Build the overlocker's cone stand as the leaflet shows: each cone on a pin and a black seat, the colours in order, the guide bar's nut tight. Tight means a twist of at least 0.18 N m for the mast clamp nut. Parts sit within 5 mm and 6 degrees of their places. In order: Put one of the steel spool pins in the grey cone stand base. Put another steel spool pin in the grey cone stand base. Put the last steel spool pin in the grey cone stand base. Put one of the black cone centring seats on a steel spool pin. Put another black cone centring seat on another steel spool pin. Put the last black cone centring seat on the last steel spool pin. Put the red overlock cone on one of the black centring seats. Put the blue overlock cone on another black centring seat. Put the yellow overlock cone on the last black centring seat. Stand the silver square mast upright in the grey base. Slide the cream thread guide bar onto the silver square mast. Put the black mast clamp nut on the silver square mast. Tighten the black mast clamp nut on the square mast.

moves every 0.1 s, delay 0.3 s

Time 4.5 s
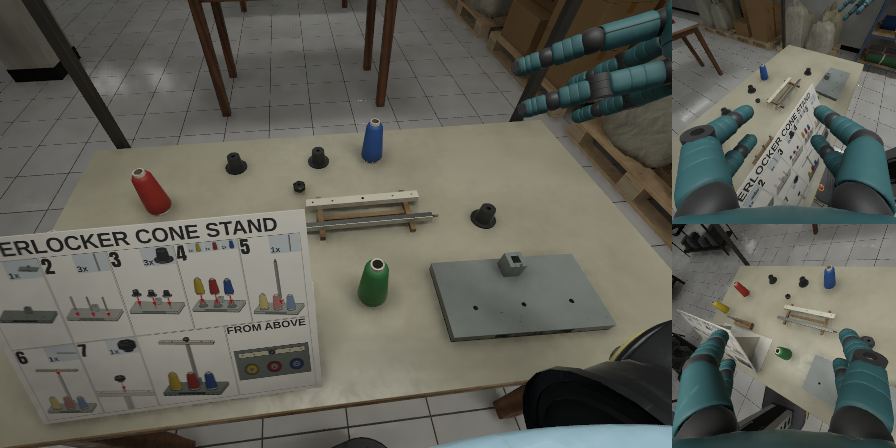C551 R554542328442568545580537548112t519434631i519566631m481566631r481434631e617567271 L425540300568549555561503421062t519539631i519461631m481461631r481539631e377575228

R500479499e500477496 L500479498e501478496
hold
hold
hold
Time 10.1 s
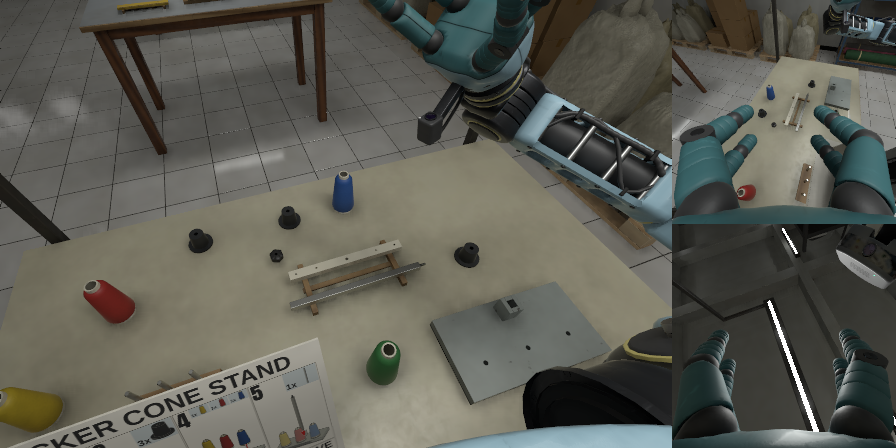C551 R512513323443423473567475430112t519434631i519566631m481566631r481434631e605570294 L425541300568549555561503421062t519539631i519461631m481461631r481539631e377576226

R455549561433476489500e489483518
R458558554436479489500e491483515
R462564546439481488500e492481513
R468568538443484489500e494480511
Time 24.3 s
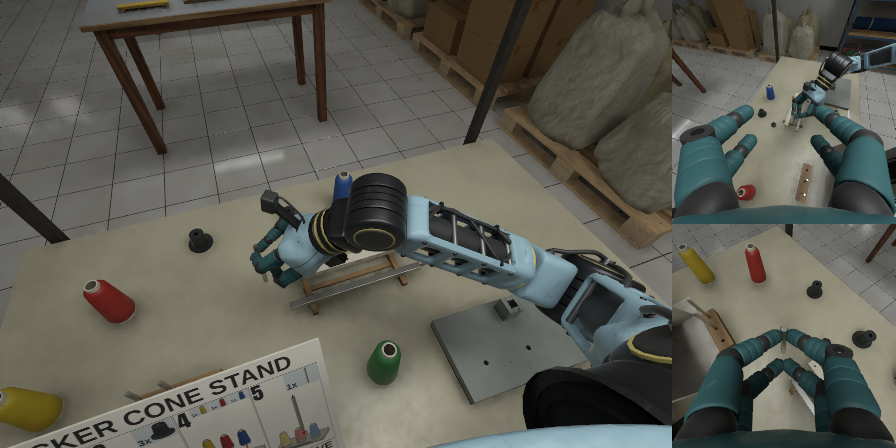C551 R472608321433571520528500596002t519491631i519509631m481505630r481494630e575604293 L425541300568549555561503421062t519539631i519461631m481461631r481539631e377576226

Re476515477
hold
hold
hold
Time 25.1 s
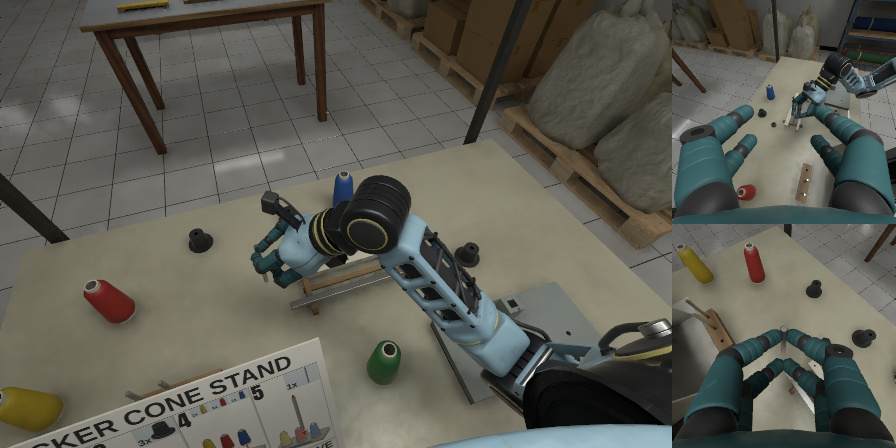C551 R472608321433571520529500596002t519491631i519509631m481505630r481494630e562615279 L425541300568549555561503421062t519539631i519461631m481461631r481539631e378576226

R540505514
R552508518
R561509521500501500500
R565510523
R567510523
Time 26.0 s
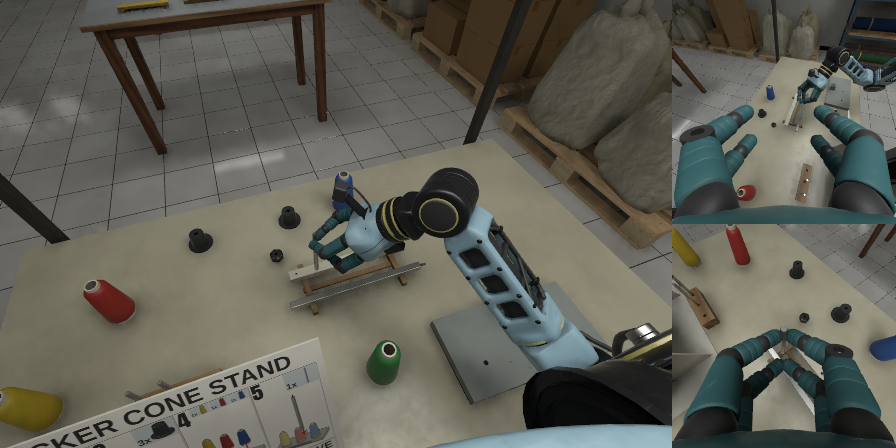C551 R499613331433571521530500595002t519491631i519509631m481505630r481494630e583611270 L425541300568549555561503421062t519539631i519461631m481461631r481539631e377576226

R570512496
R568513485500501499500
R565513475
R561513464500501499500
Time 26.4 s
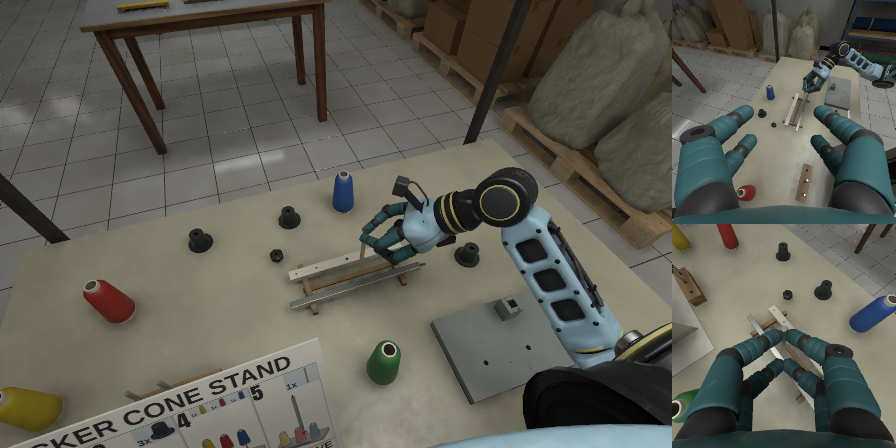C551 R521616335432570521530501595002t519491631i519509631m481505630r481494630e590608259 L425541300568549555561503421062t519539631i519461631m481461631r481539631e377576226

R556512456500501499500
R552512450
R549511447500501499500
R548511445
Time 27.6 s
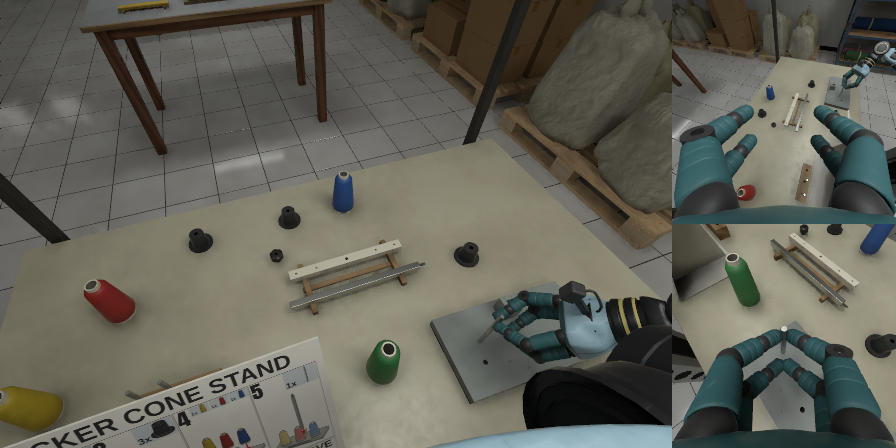C551 R568628298433571524532499595002t519491631i519509631m481505630r481494630e582594212 L425541300568549555561503421062t519539631i519461631m481461631r481539631e377576227

hold
hold
hold
hold
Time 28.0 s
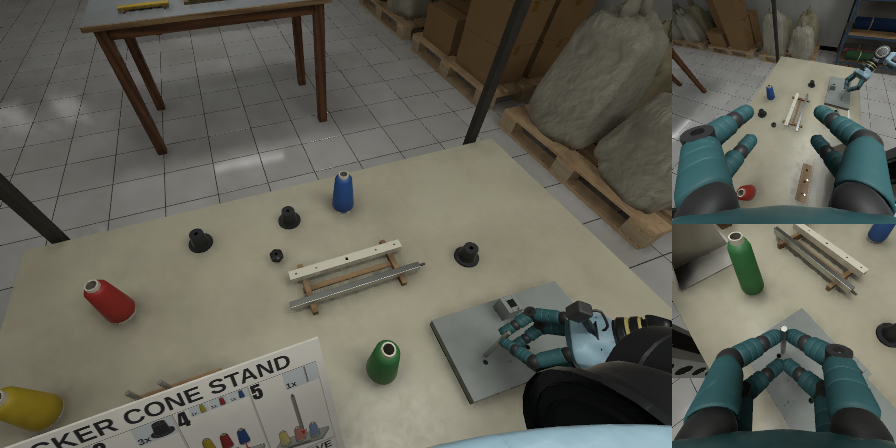C551 R570632296433571523532500595002t519491631i519509631m481505630r481494630e581594211 L425541300568549555561503421062t519539631i519461631m481461631r481539631e377576227

hold
hold
R499500499
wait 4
R501501496e493504499
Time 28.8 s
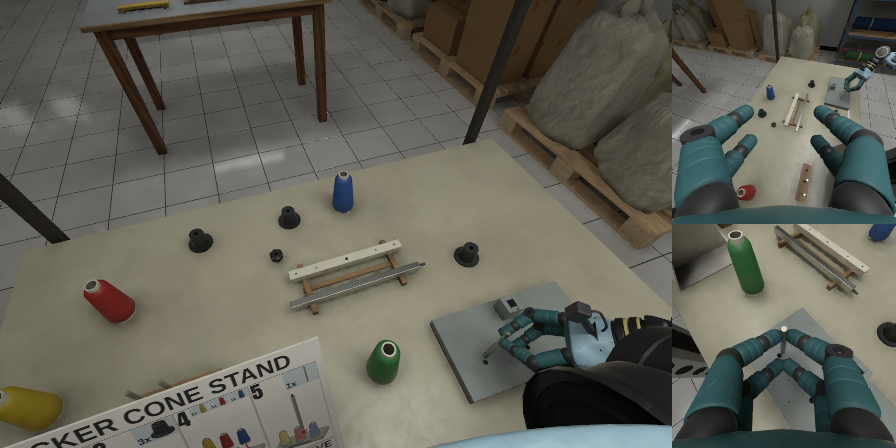C551 R569632296433571523532500595002t519491631i519509631m481505630r481494630e581594211 L425541300568549555561503421062t519539631i519461631m481461631r481539631e377576227

R501503493e488506498
R501506493e485508499
R501509495e486509501
hold
hold
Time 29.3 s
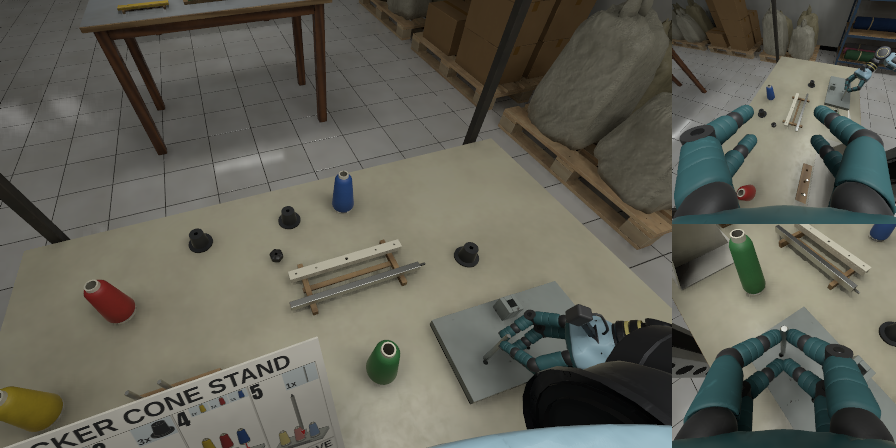C551 R569633294433571523533500595002t519491631i519509631m481505630r481494630e578596211 L425541300568549555561503421062t519539631i519461631m481461631r481539631e377576227

hold
R500502500
hold
hold
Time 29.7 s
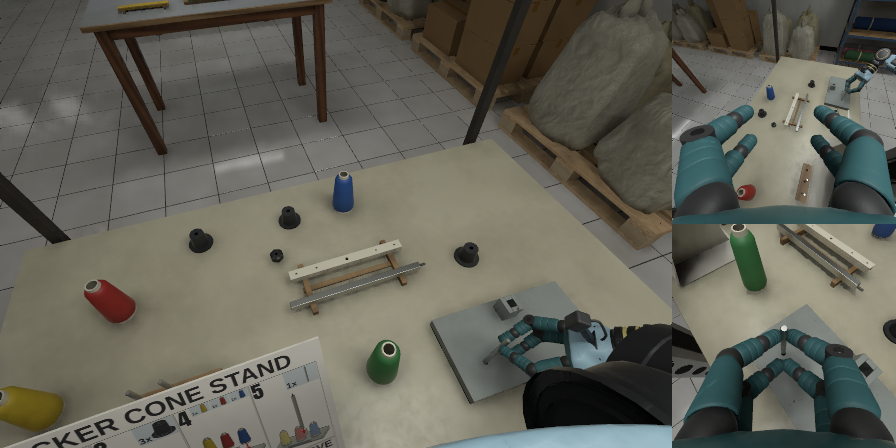C551 R570635294433571523532500595002t519491631i519509631m481505630r481494630e576597211 L425541300568549555561503421062t519539631i519461631m481461631r481539631e377576227

R501497500
R501493500
R500492504
R500493507
hold
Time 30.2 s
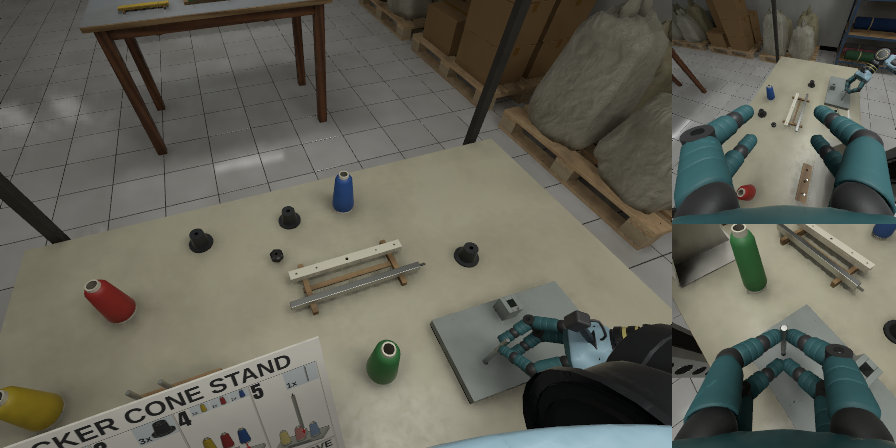C551 R569634294433571523532500595002t519491631i519509631m481505630r481494630e576597211 L425541300568549555561503421062t519539631i519461631m481461631r481539631e377576227

R500498504
hold
hold
hold
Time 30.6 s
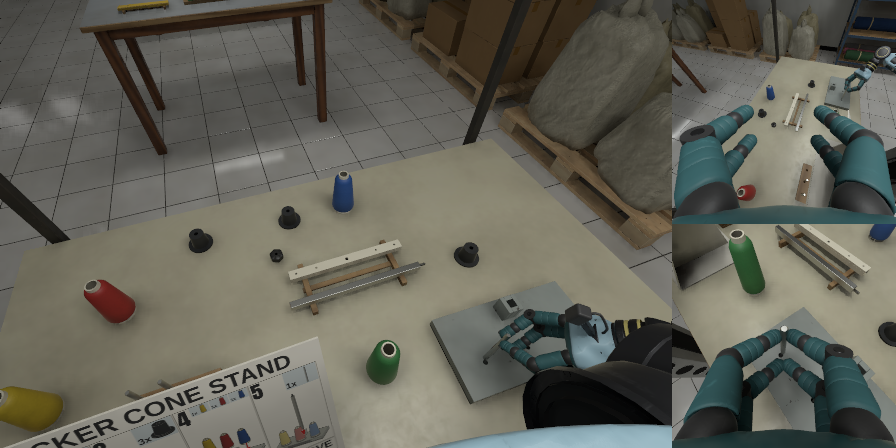C551 R569632296433571523532500595002t519491631i519509631m481505630r481494630e577598212 L425541300568549555561503421062t519539631i519461631m481461631r481539631e377576227

R501501496
R502503494
R502507493
R502509495
R501508498
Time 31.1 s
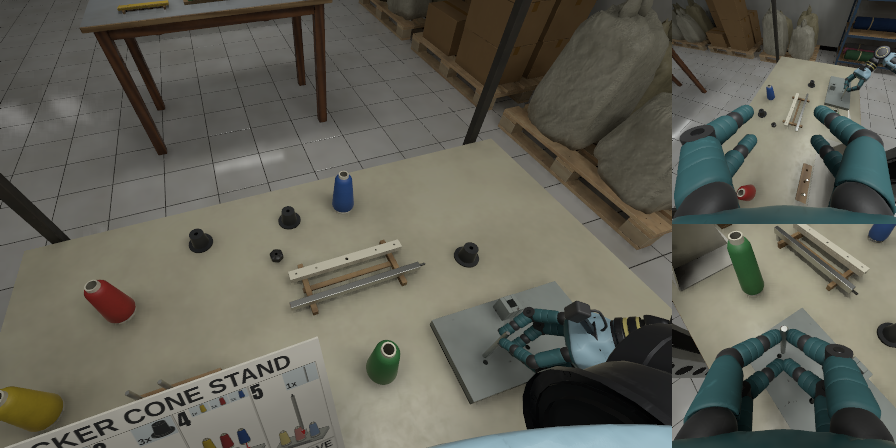C551 R569632295433571523532500595002t519491631i519509631m481505630r481494630e577598212 L425541300568549555561503421062t519539631i519461631m481461631r481539631e377576227

hold
hold
hold
hold
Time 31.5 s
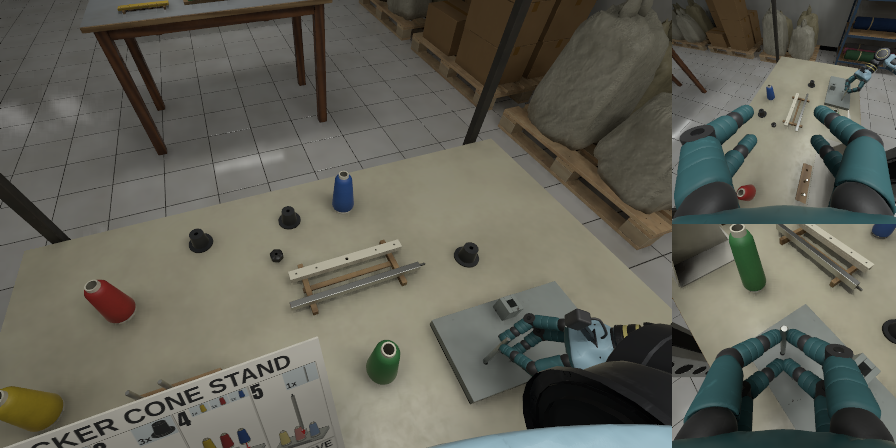C551 R570634294433571523532500595002t519491631i519509631m481505630r481494630e576597212 L425541300568549555561503421062t519539631i519461631m481461631r481539631e377576227

R501498500
R500494500
R500493503
R499493505
R499495505
hold
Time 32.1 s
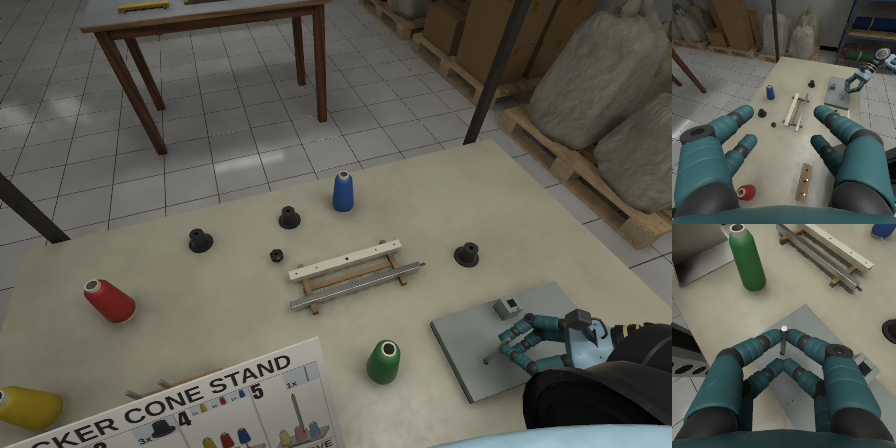C551 R570634294433571523533500595002t519491631i519509631m481505630r481494630e577597212 L425541300568549555561503421062t519539631i519461631m481461631r481539631e377576227

hold
hold
hold
R501501496
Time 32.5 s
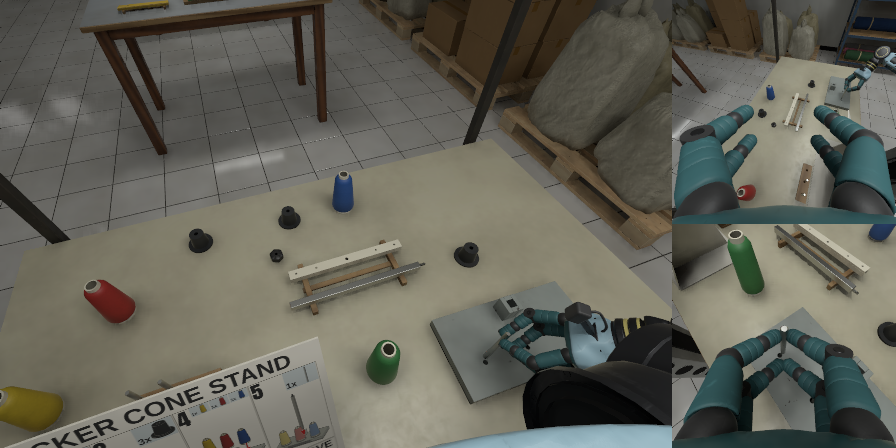C551 R569632296433571523532500595002t519491631i519509631m481505630r481494630e578598212 L425541300568549555561503421062t519539631i519461631m481461631r481539631e377576227

R501503494
R501506494
R501509496
R501508498
hold
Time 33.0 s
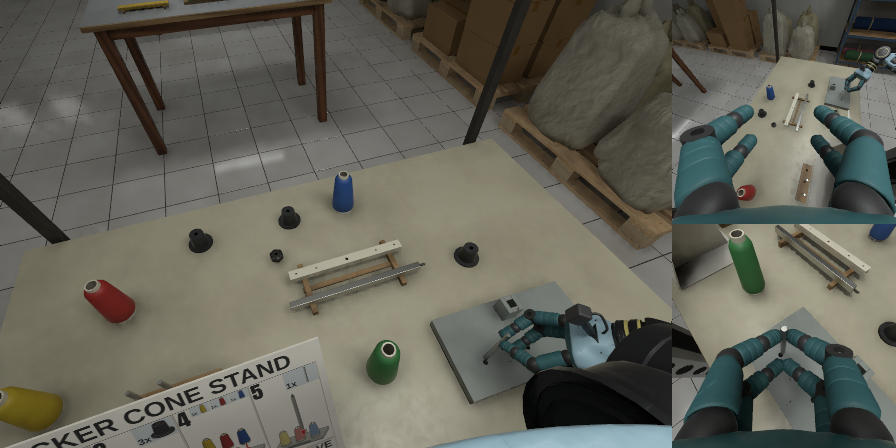C551 R569633295433571523532500595002t519491631i519509631m481505630r481494630e577597212 L425541300568549555561503421062t519539631i519461631m481461631r481539631e377576227

hold
hold
R500502500
hold
R500501501
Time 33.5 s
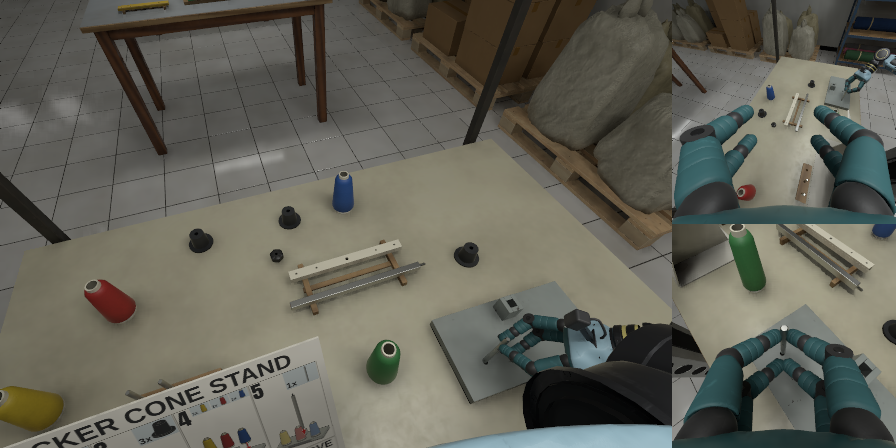C551 R570635294433571523532500595002t519491631i519509631m481505630r481494630e577597212 L425541300568549555561503421062t519539631i519461631m481461631r481539631e377576227

R500497503
R500492505
R500492505
R500493503
hold
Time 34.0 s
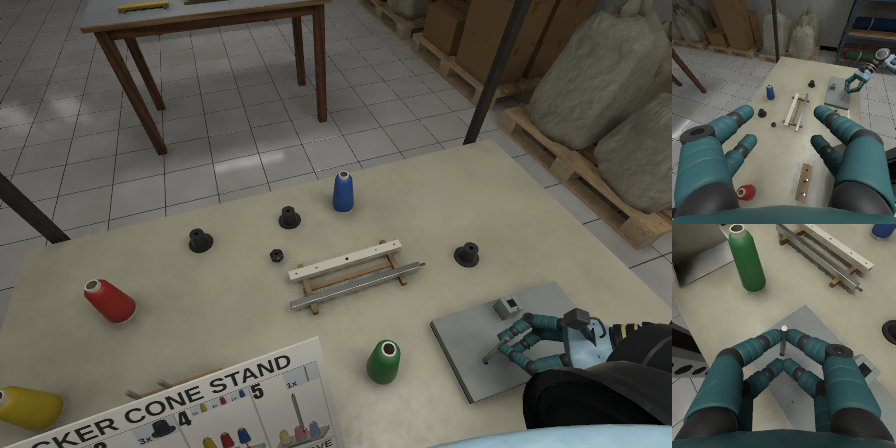C551 R569634295433571523532500595002t519491631i519509631m481505630r481494630e577598212 L425541300568549555561503421062t519539631i519461631m481461631r481539631e377576227

hold
hold
hold
R501502496
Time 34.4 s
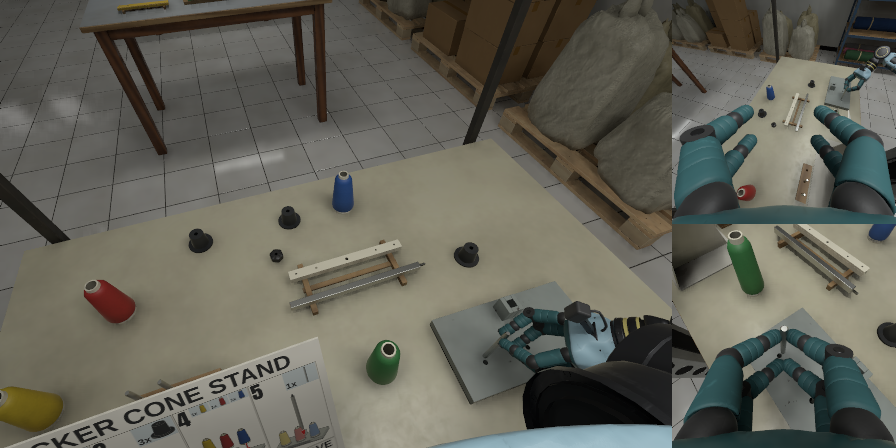C551 R569632296433571523532500595002t519491631i519509631m481505630r481494630e578598212 L425541300568549555561503421062t519539631i519461631m481461631r481539631e377576227

R502504493
R502507492
R502509495
R501508497
hold
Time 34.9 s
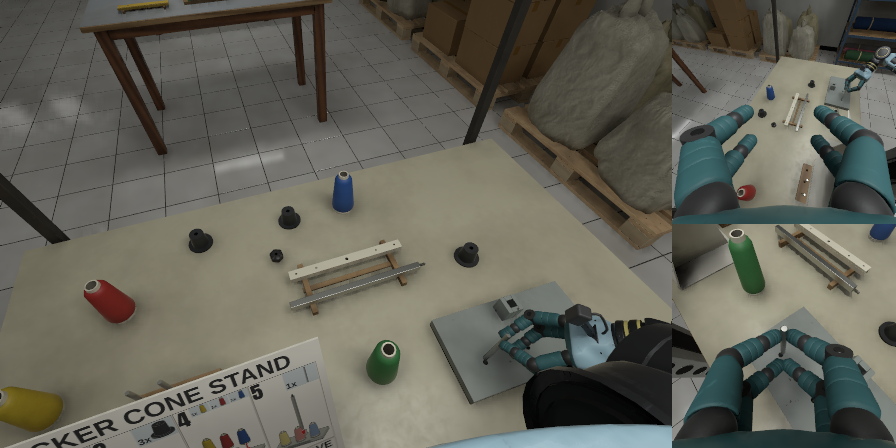C551 R570633294433571523532500595002t519491631i519509631m481505630r481494630e577597211 L425541300568549555561503421062t519539631i519461631m481461631r481539631e377576227

hold
hold
hold
R500503499
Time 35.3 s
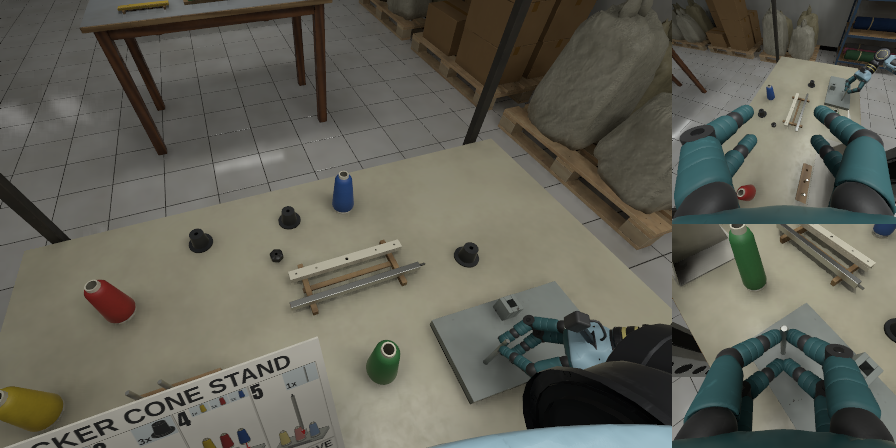C551 R570635294433571523532500595002t519491631i519509631m481505630r481494630e576597211 L425541300568549555561503421062t519539631i519461631m481461631r481539631e377576227

R500507498
R500510498
R500510498t500508496i500487494m500489495r500510495
R500507499t500503499i500495498m500496498r500504498
R500504499t500499500i500501500m500501500r500499500
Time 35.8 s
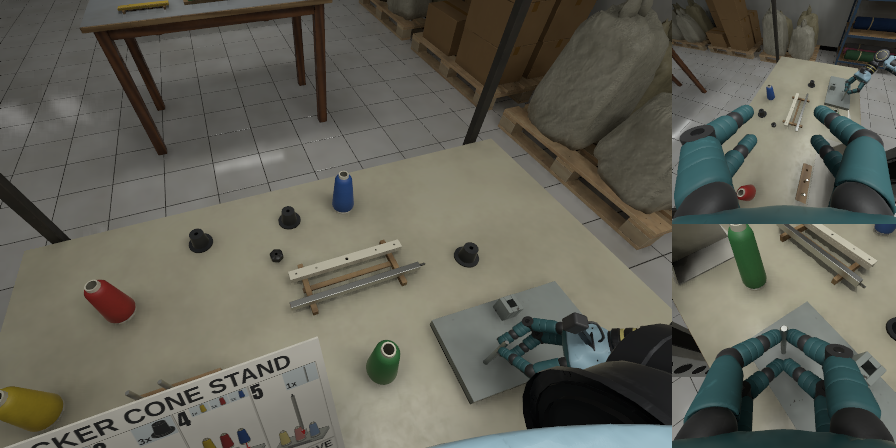C551 R570637293433571523532500595002t519491631i519509631m481505630r481494630e576597211 L425541300568549555561503421062t519539631i519461631m481461631r481539631e377576227

Rt500497500i500503500m500503500r500497500
Rt500495500i500505500m500505500r500495500
Rt500488500i500512499m500513500r500488500
Rt500491500i500510499m500513500
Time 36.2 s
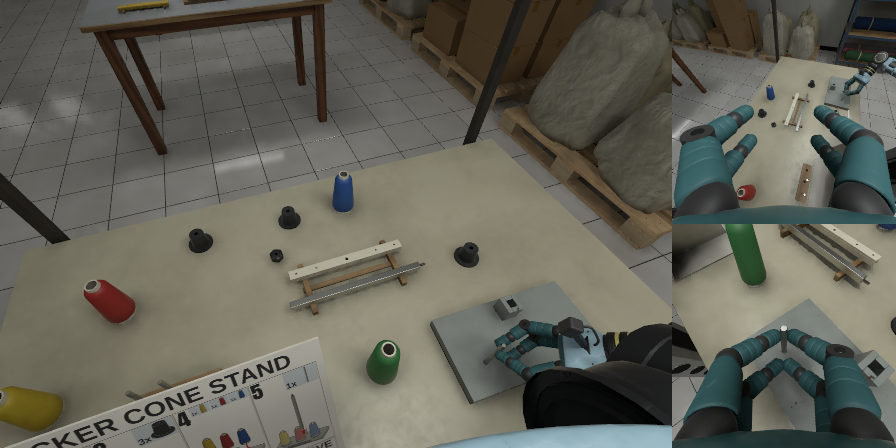C551 R569639293433571523532500595006t519489631i519511632m481507631r481492630e575598211 L425541300568549555561503421062t519539631i519461631m481461631r481539631e377576227

Ri500506500
Rt500499500m500505500r500496500
hold
hold
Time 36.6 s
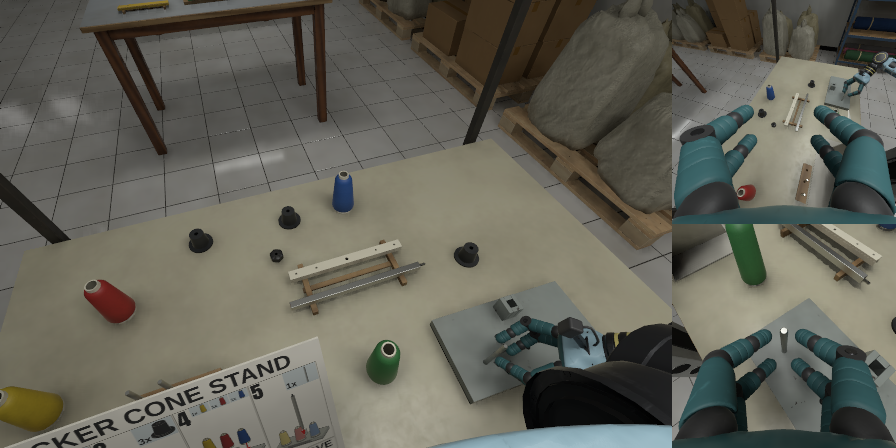C551 R569639293433571523532500595026t519479631i519521631m481519631r481481631e575598211 L425541300568549555561503421062t519539631i519461631m481461631r481539631e377576227

hold
R506490498
R510480499t500501500i500498499
R508471510500499500500t500504499i500493498m500495499r500505499
R501467526500498500500t500501500i500499500m500500501r500499501
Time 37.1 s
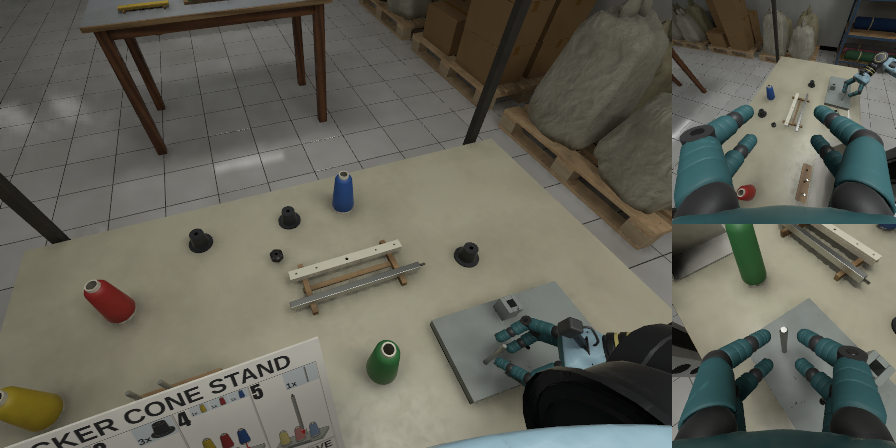C551 R569639293433571523532500595026t519479631i519521631m481520631r481480631e575597211 L425541300568549555561503421062t519539631i519461631m481461631r481539631e377576227

R491469544500497500500t500504499i500494499m500494499r500506499
R483473556500496500500t500500501i500501501m500501501r500499501
R477476563500496500500
R473477564500495500500
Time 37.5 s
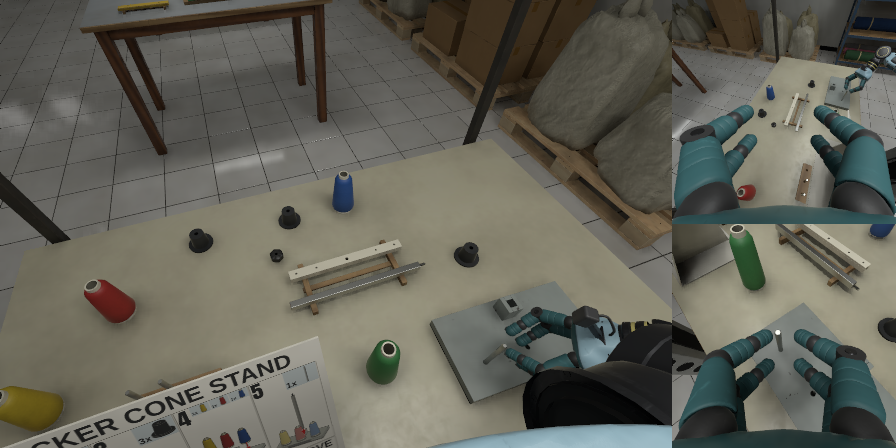C551 R571630298433571522531500595021t519481631i519518631m481519631r481481631e582598216 L425541300568549555561503421062t519539631i519461631m481461631r481539631e377576227

R467478562501494500500t500499500i500502500m500501500r500499500
R460480557501493500500
R451482549501491500500
R443485540501489500500
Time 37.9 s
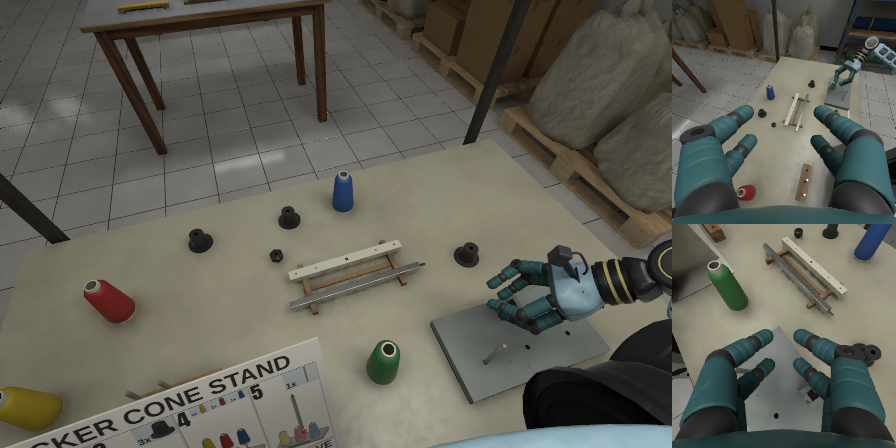C551 R563622319432571517525501597021t519481632i519518631m481519631r481481631e593602236 L424541300568549555561503421062t519539631i519461631m481461631r481539631e377576227

R436489528501488501500
R431493517501487501500e495502552
R428496508501486501500e489504547
R426497503501485501500e483505546
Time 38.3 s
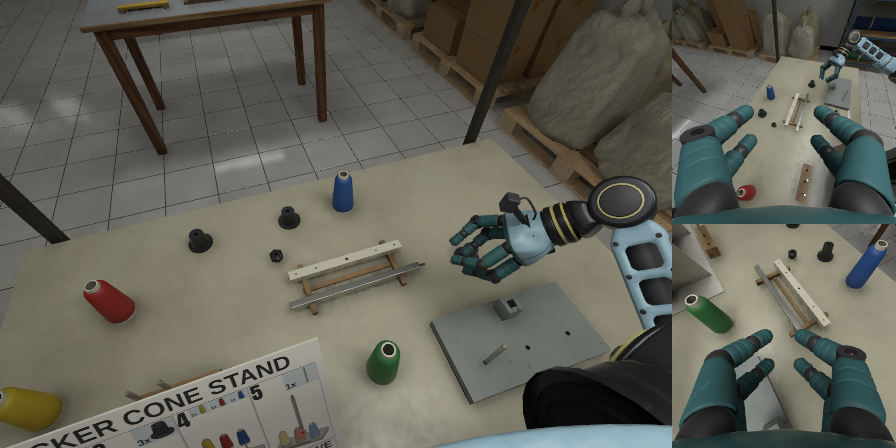C551 R549617332431572510516501599022t519481631i519519631m481519631r481481631e598602257 L425541300568549555561503421062t519539631i519461631m481461631r481539631e377576226

R426498500501485501500
R425499498501485501500
R425499498501485501500
R425499498501485501500
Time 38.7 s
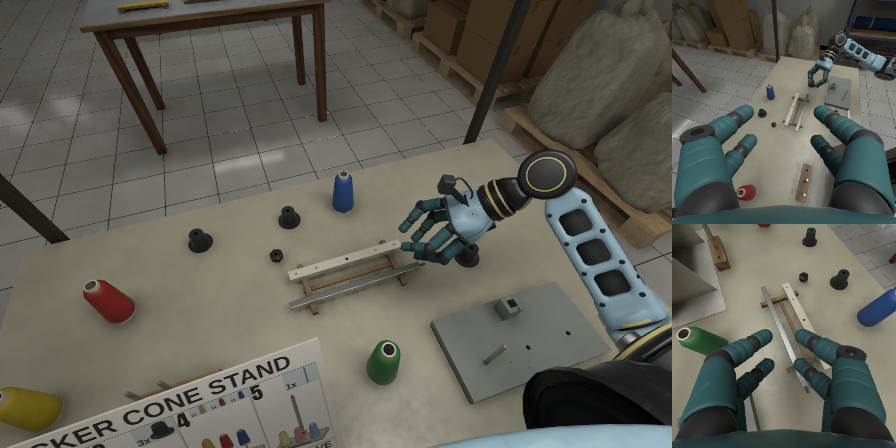C551 R526616335430572500500501600022t519481631i519519631m481519631r481481631e594603272 L425541300568549555561503421062t519539631i519461631m481461631r481539631e377576226

R425499498501485501500
R425499497501485501500
R424499496501485501500
R424499492501485501500
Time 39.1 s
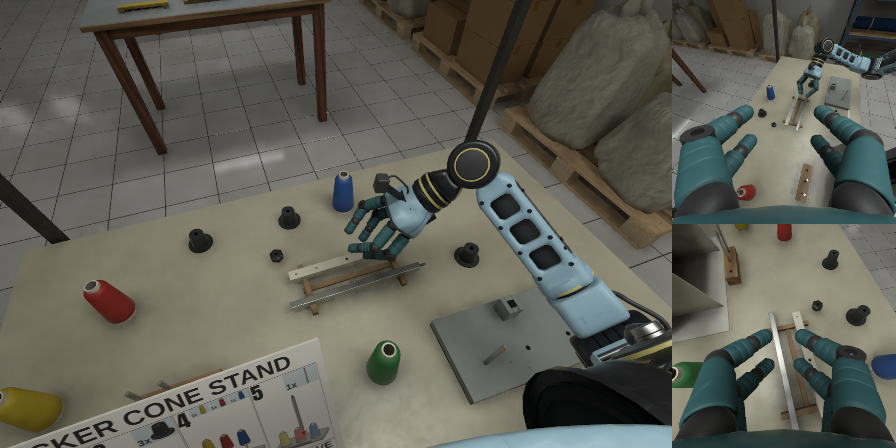C551 R503616335431572488484501599022t519481631i519519631m481519631r481481631e583605286 L425541300568549555561503421062t519539631i519461631m481461631r481539631e377576226

R426501486501485501500
R429502477501486501500
R436505465501487501500
R443507455501489501500
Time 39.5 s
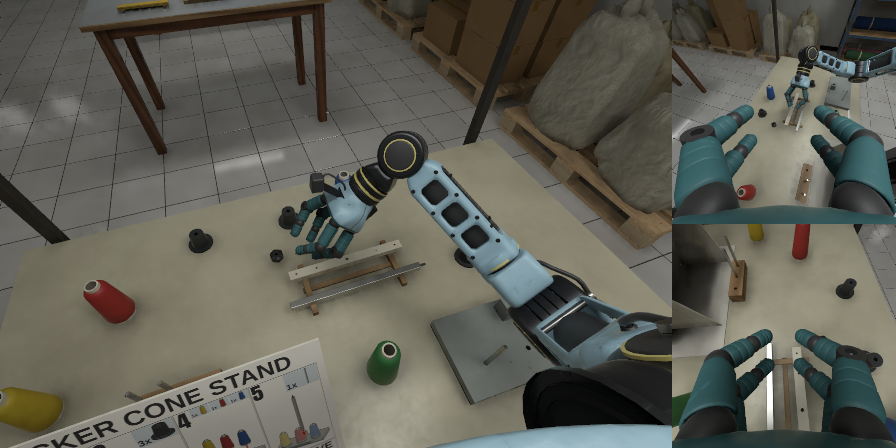C551 R480616334434571477468501595022t519481631i519519631m481519631r481481631e565605297 L425541300568549555561503421062t519539631i519461631m481461631r481539631e377576226

R453509445501490501500
R461510438500492501500
R469512433500493501500
R474513431500494500500
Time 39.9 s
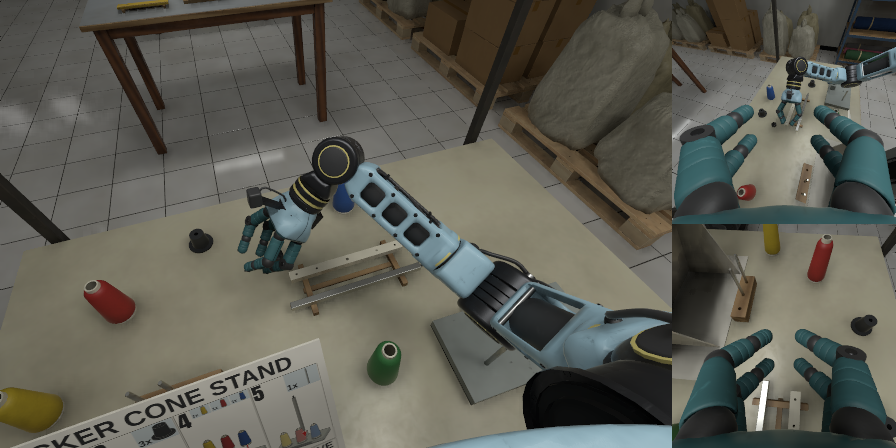C551 R461618324437571469456500590023t519481631i519519631m481519631r481481631e552605298 L425541300568549555561503421062t519539631i519461631m481461631r481539631e378576226

R476514433500495500500
R477515437500496500500
R478517451500497501500
R481518466
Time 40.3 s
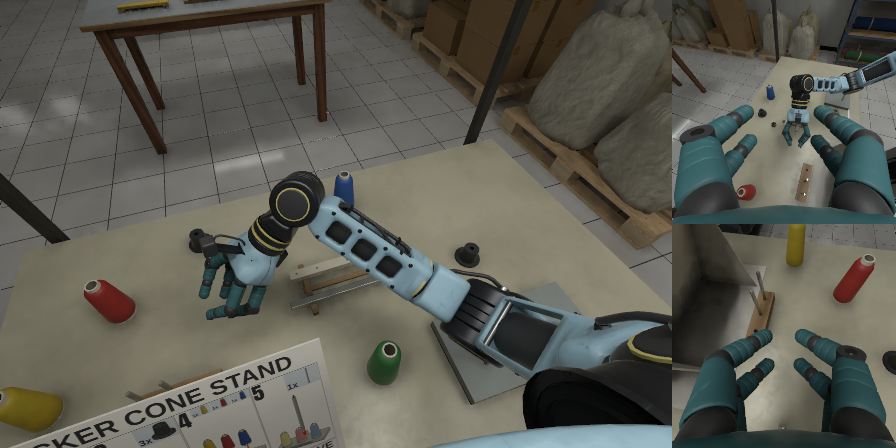C551 R449623301440572464449500586023t519481631i519519631m481519631r481481631e548610292 L425541300568549555561503421062t519539631i519461631m481461631r481539631e378576226

R488513481
R494508491
hold
hold
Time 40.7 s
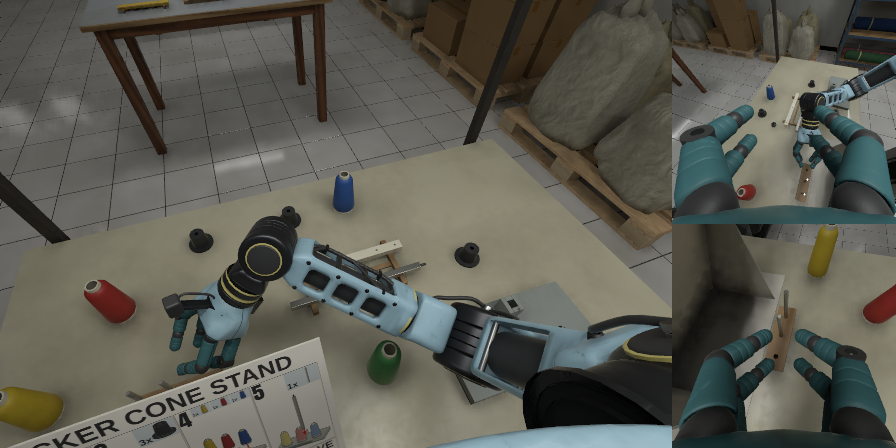C551 R443628289441571462446500584023t519481631i519519631m481519631r481481631e545612287 L425541300568549555561503421062t519539631i519461631m481461631r481539631e378576227

hold
hold
hold
hold
